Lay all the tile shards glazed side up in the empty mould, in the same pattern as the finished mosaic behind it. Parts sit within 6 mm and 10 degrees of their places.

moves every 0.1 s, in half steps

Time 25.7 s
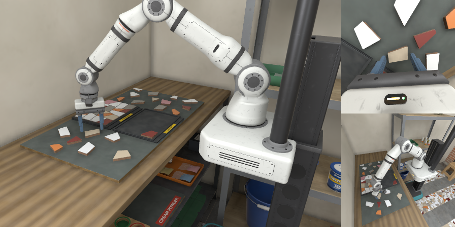C524 R425635509500600500406500465068e491511501

R501518498
R500516500
R500508500
R500502500500500500486
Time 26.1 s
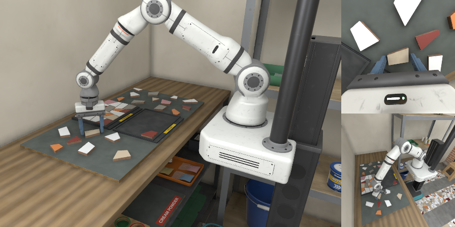C524 R425637508500600500406500465068e490513501

hold
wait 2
R500500500500500500492
hold
R500498500
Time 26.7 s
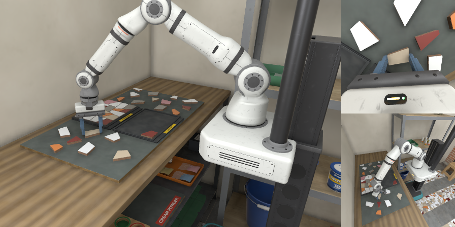C524 R425638508501600500406501465059e490513501

R500490500
R503480500500502500500
R510468507500516500500
R519462515500534500500
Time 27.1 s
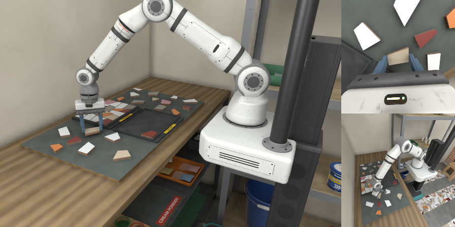C524 R425634509501600500405500469059e492510501

R531464526500560500500
R543472535500582500500
R550484543500596500500
R552494544500602500500
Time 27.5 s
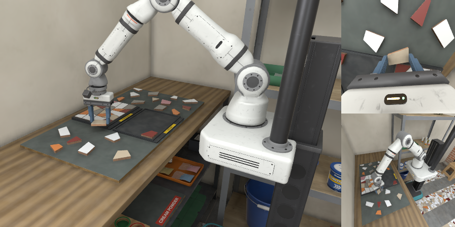C524 R432628515500600500401500515059e498503504

R552500544501604498500
R553500543501604498500
R553500543500604500500
R552498544500604500500
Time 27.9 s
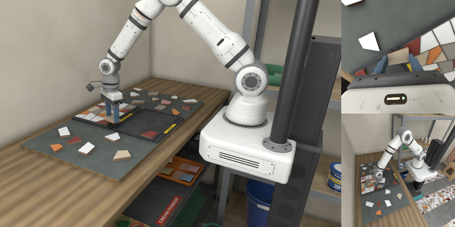C524 R444628525500600500446500584059e503498509

R552500544500604500500
R553502543500602500500
R553506543500602500500
R551508541500598500500
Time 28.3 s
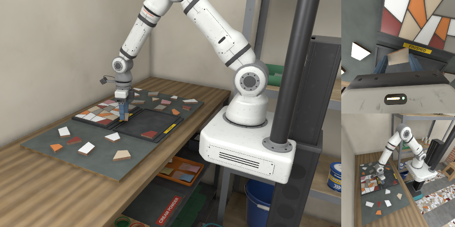C524 R455629534500600500518500598059e508495515

R542510537500586500500
R534512528500568500500
R521510519500544500500
R511508508501522498500
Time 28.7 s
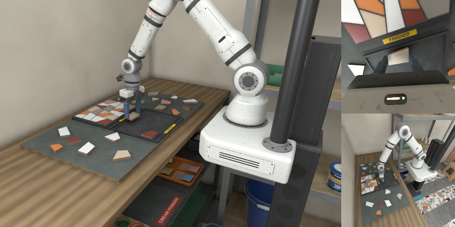C524 R463631540500600500563500577059e510495519

R503504502501508498500
R500500500500502500500
hold
hold
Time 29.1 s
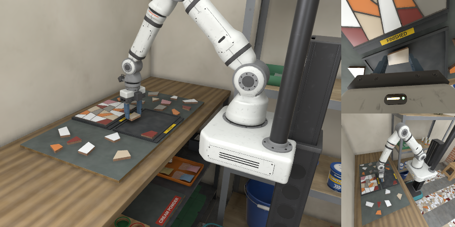C524 R463632541500600500566500575059e510495520

hold
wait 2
R500504500
R500510500498500499500
R500518500
